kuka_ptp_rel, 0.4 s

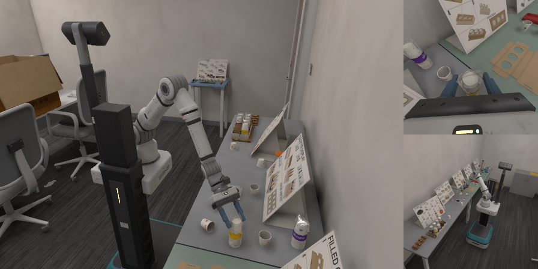R joints 115 39 114 -149 27 -18, -261 -571 893, -53 -59 -61, -75 66 1, 57. Torso joints 485. Base. Camera -977 -677 1606, 86 28 -43, 31 -95 -1

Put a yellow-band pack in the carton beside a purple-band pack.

PTP_REL {A1 0.03, A2 0.09, A3 -0.14, A4 0.01, A5 -0.09, A6 -0.03}
GRIP(42.4)
